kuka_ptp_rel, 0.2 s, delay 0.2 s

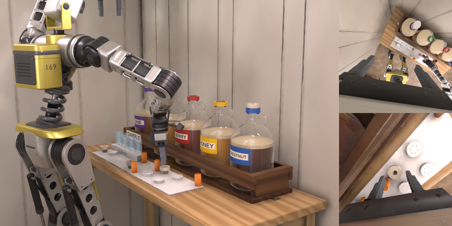R joints 24 70 -67 117 46 -67 105, 289 -319 68, 5 -7 -100, -78 -62 0, 56. L joints 150 12 -126 57 -32 110 -144, 427 123 671, 0 0 -100, 0 -100 0, 110. Torso joints 462. Base. Camera -1051 -1481 589, 75 63 -18, 64 -77 -1

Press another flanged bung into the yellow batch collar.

R: PTP_REL {A1 -0.48, A2 -1.10, A3 -0.23, A4 -2.00, A5 -0.56, A6 1.02, A7 -0.47}
